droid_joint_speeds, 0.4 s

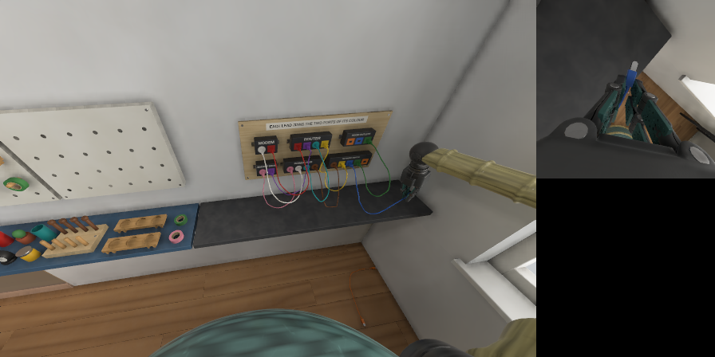R joints 118 83 53 97 -100 -85 79, 622 -730 836, -3 -21 -98, -90 -42 12, 12. Torso joints 574. Base. Camera 134 -29 1433, 76 -9 -65, -13 -99 -1

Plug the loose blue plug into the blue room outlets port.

[0.25, -0.03, 0.05, 0.41, -0.10, -0.63, -0.28, 1.00, 0.000, 0.000, 0.000, 0.000]
